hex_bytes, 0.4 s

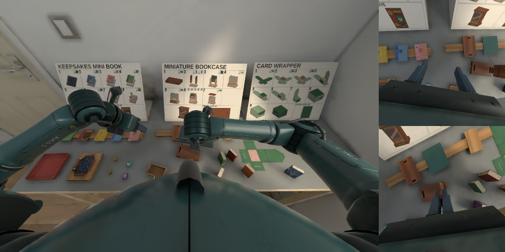R 33 427 275, 8 93 37, 98 0 -21, 5. L -211 381 316, 12 89 43, 96 1 -28, 66. Base. Head 0 50. Camera 539, 0 76 65, 100 0 0

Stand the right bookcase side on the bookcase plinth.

7F180A84E800800800FF47FC8028038037F37F5672800800800800800
